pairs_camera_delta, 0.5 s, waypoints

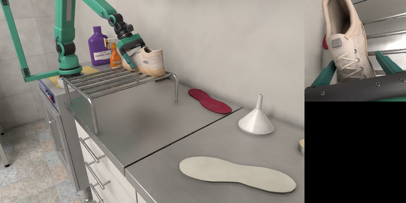R -50 -181 980, 53 85 4, -70 46 -55, 97. Camera 426, -5 -91 -42

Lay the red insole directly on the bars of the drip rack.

position x=-18 y=-89 z=-6 rotation rx=+2.1 ry=-0.1 rz=+0.3
